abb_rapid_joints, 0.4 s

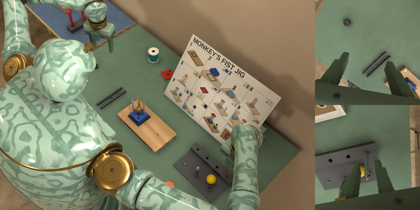R joints 109 75 -110 110 120 -99 65, 421 -398 113, -1 -1 -100, -1 -100 1, 26. L joints 131 63 -119 122 -108 101 -128, 398 294 198, 0 1 -100, 48 -88 0, 66. Torso joints 332. Base. Camera -83 -549 1158, 39 41 -83, 73 -68 1
T_ROB_R: MoveAbsJ [109.4,74.8,-110.0,110.3,120.4,-98.5,65.4], vmax, fine, tool0;
T_ROB_R: g_MoveTo 25.7;
T_ROB_L: MoveAbsJ [131.1,63.4,-119.1,122.3,-108.4,101.4,-128.5], vmax, fine, tool0;
T_ROB_L: g_MoveTo 65.8;
Set_torso [332.2];
Set_base [0.0,0.0,0.0];

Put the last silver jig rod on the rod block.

T_ROB_R: MoveAbsJ [109.4,74.9,-109.9,110.2,120.4,-98.6,65.2], vmax, fine, tool0;
T_ROB_R: g_MoveTo 0.0;
